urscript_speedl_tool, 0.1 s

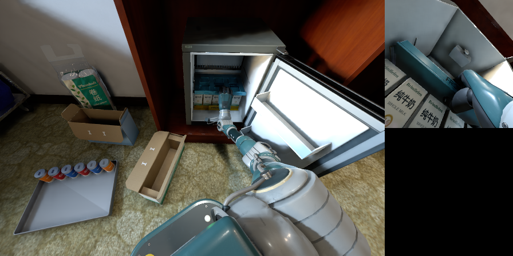R 175 517 694, 7 3 100, -9 -100 3, 0, tips 15 37 124, 19 52 124, 4 52 122, -12 53 122, -26 52 108. Base. Head -32 52. Camera 830, 0 79 61, 100 0 0

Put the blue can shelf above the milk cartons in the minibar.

speedl(in_tool([0.000, 0.000, 0.000, 0.01, 0.01, 0.23]), a=5)
rq_move(251)
set_thumb([0.000, 0.000, 0.000])
set_index([-0.007, 0.020, -0.001])
set_middle([0.000, 0.000, 0.000])
set_ring([0.000, 0.020, 0.000])
set_little([-0.004, 0.010, 0.002])
set_base([0.000, 0.000, 0.00])
set_head([0.00, 0.00])
